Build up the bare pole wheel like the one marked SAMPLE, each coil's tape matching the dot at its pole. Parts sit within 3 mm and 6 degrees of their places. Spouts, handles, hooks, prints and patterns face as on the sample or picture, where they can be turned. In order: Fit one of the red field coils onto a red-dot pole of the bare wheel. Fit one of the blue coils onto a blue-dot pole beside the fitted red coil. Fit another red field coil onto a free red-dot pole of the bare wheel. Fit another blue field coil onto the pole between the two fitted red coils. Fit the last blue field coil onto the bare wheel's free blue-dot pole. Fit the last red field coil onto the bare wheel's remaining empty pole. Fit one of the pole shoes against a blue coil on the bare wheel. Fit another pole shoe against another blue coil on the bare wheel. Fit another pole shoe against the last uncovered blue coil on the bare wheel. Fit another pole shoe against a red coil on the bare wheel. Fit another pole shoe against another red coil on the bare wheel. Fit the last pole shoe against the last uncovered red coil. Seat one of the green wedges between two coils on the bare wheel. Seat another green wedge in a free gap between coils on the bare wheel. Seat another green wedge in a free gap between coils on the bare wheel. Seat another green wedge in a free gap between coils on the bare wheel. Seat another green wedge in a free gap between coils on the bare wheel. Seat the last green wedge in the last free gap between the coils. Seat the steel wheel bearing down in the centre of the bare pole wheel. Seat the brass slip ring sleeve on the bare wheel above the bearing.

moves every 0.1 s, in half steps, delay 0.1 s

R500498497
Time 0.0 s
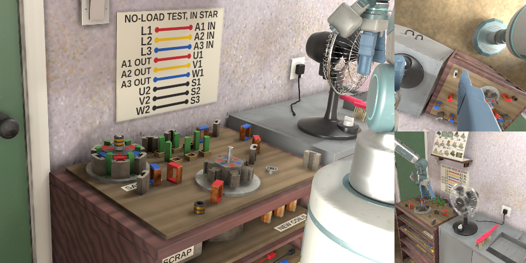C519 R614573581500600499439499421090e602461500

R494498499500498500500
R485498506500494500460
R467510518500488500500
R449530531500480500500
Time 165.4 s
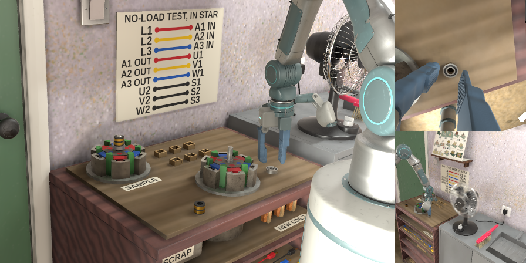C519 R567641586508600501599492513040e575491542

hold
hold
R500508497
R499518496
R498528497
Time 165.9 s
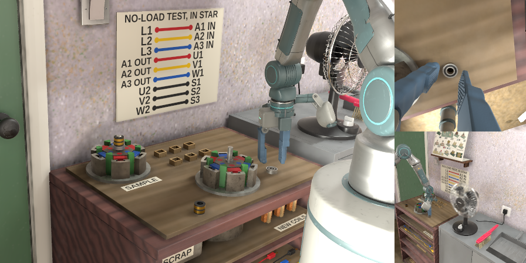C519 R567641586508600501599492513040e575492542

R496530498
R498524497
R499514496500500500460
R499504498
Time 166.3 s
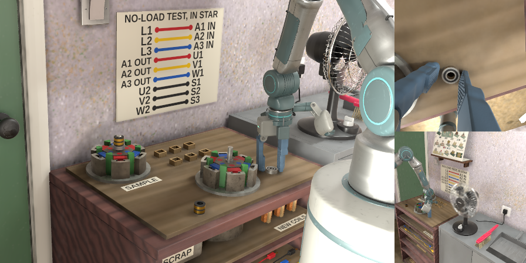C519 R567647585509600501599491513040e573496545

hold
R499498498
hold
hold
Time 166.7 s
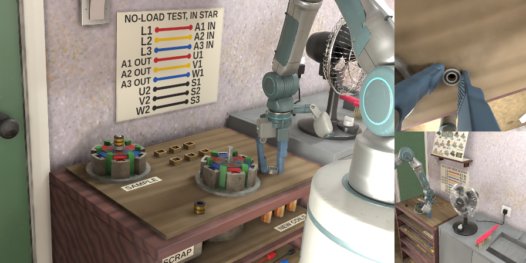C519 R567648586509600501599491513031e573497546

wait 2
R495480493
R490462490
R479432483500498500500
R466414475
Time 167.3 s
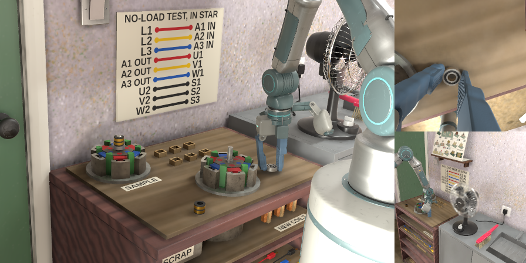C519 R566646585508600501599492513031e573494544

R449408465500496500500
R436416457500494500500
R426426449500494500500
R418438445500494500500
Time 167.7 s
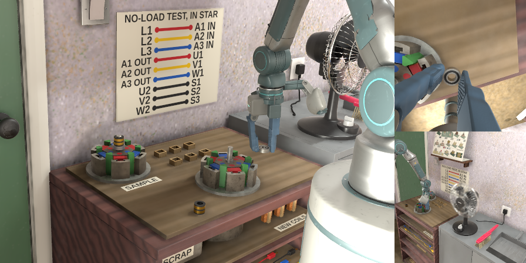C519 R556628579509600502598491515031e570483531

R416460442498494501500
R418484445498494501500
R434502458498494501500
R455510470
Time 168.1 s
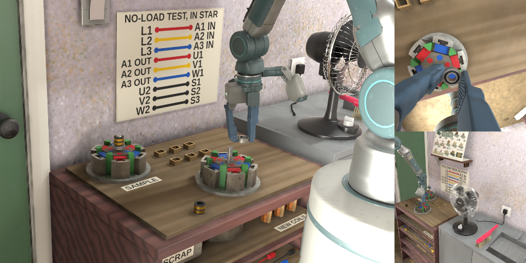C519 R540620569509600502598490519031e564477520

R480508485
hold
hold
R500498497
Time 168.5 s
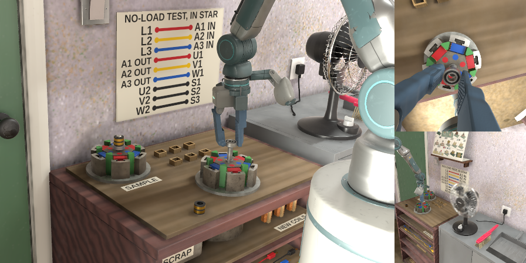C519 R534622565509600502597491521031e560478519

hold
hold
hold
R502498499
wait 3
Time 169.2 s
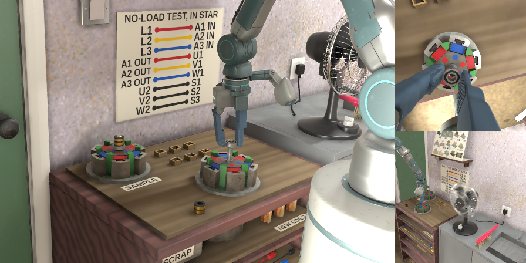C519 R534622565509600502597491521031e560478520

R500500497
R502504499500498500500
R502508499
R502510499
R500520497
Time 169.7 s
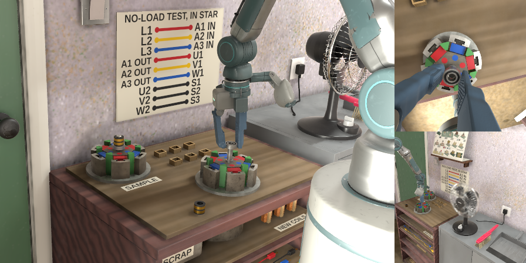C519 R534623565509600502597491522031e559479520

R500528497
R499530498
R499524498
R500518497
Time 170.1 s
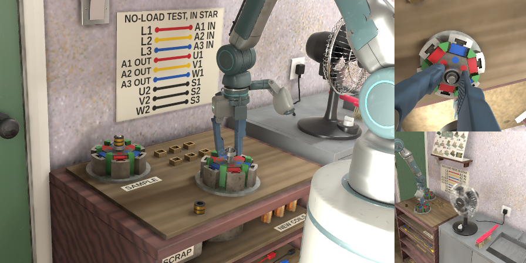C519 R534629565509600502597491522031e557482523

R500518497
hold
hold
R500510497
R500502497499500496510
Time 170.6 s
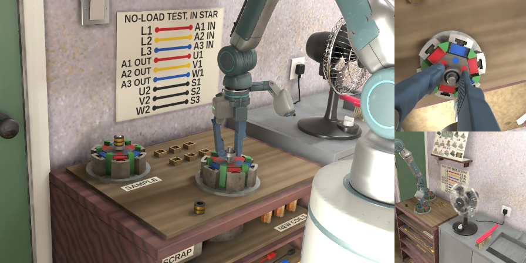C519 R534629565508600502597492522031e557483524

R500500497500500497509
hold
hold
hold
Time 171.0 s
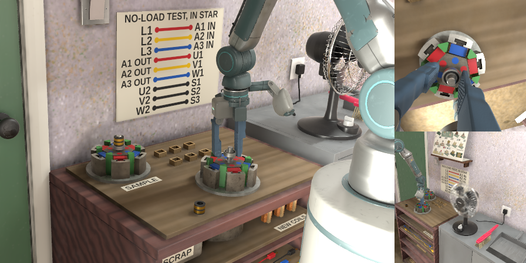C519 R534629566509600502597491522040e557483524

R502496496
R503490498
R503472498500500497500
R502454496
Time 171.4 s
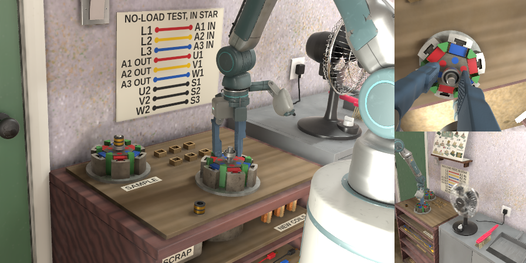C519 R534629566509600502597491522040e557482523

R497452495502500489500
R494466495503500481500
R493502497503500481500
R496528498504502488500
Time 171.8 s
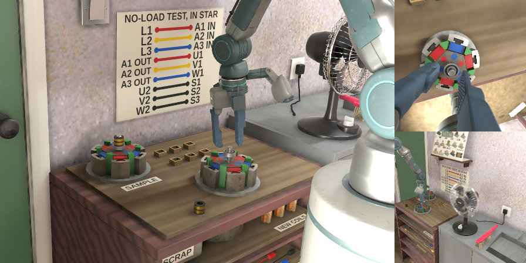C519 R534621565516599503596483522040e557479519

R500530497
R500510497502500499500
hold
R500496497500500500481
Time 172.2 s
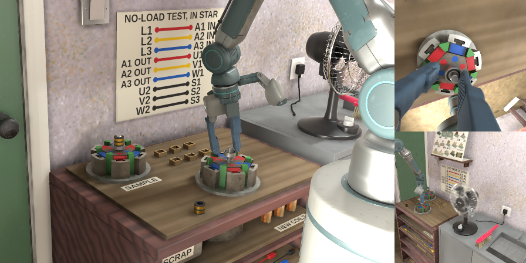C519 R533625565522597504595478521040e553483521

hold
hold
hold
hold
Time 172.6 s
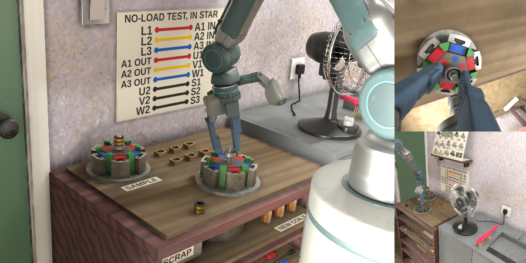C519 R533625565522597504595477521024e553483521

hold
hold
R502502499
R502506499
R502510499
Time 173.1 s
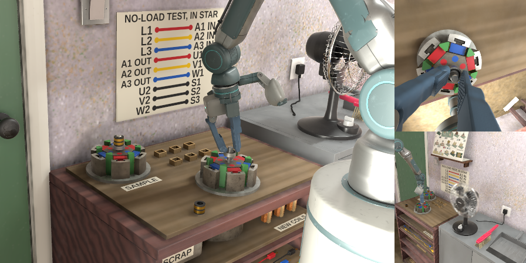C519 R533625565522597504595478521021e553483521

R500510497
R500514497
R500518497
R502524499
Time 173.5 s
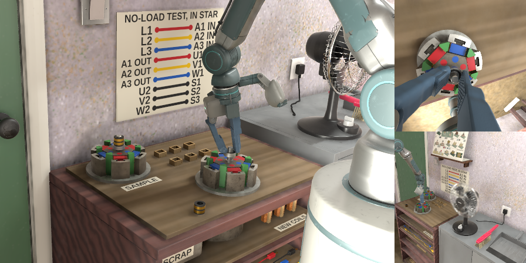C519 R533626565522598504595478521020e553484521

R502528499
R502532499
R502534499
R502534499
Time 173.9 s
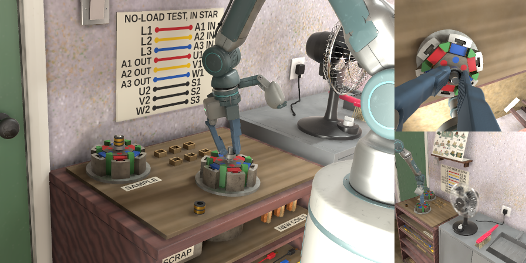C519 R533627565522598504595478521020e552484522

R502534499
R502534499
R502532499
R500530497
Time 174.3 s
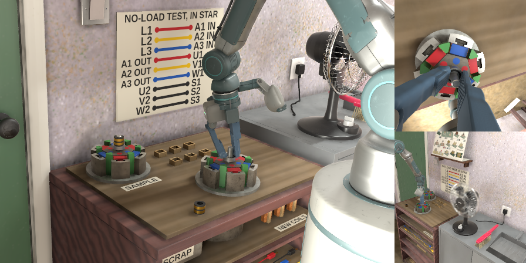C519 R533629565521598504595478521020e551486523

hold
hold
R500512497
R500496497
R502478496
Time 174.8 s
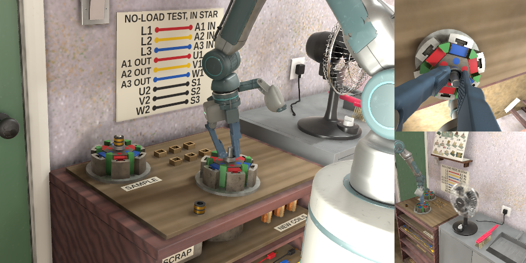C519 R533629565522598504595478521020e551486523

R500460493
R497440478501496502500
R488436462499492506513
R476458438499488508500
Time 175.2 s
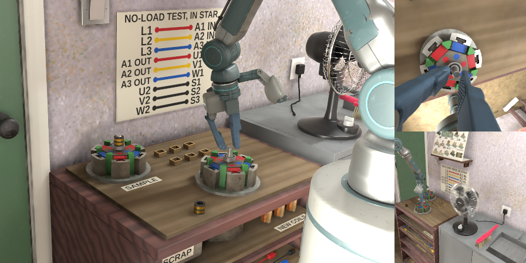C519 R532621563521598505595478523021e554481519

R467494421498484511500
R460530408496482512500
R459550407495482513500
R459560407493482515500
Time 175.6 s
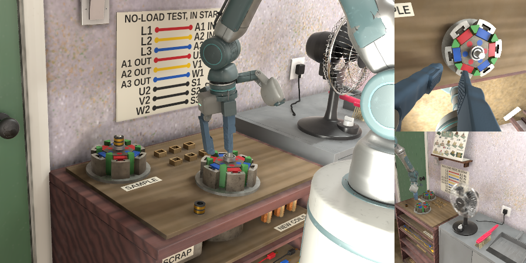C519 R525622548513599505593486533034e554476510

R462562407492482513500
R463560409494482512500
R465556415494484512500
R471542435495488511500
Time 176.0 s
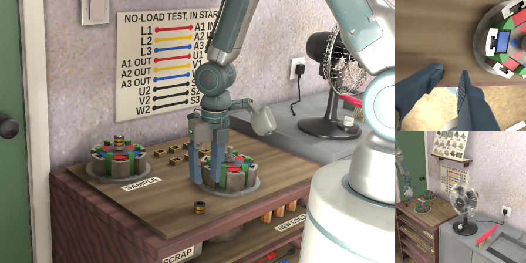C519 R517634530504600503589495545034e545480507

R482528457496492508500
R492514479
hold
R502498499
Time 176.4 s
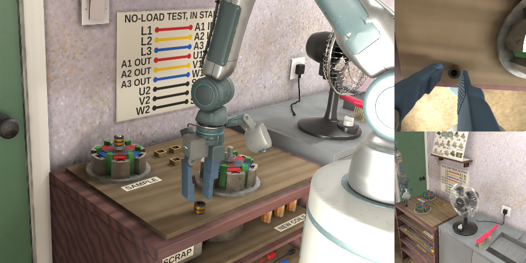C519 R514639522500600500587499549034e539484505

hold
R502498499
hold
hold
R503498500500498500500
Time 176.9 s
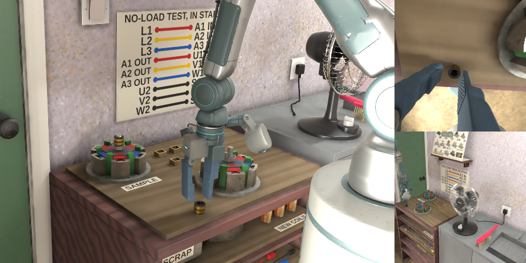C519 R514639522500600500587500549034e538484506

hold
hold
hold
R502508499
R503520500
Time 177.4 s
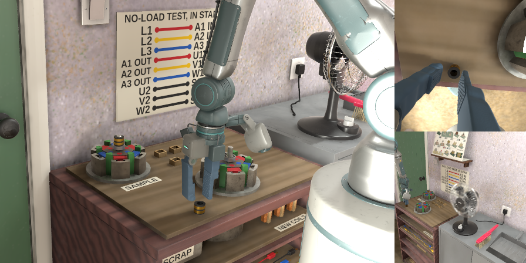C519 R514639522500600500587500550034e539484506

R503532500
R504536499
R502528499
R502516499500498500466
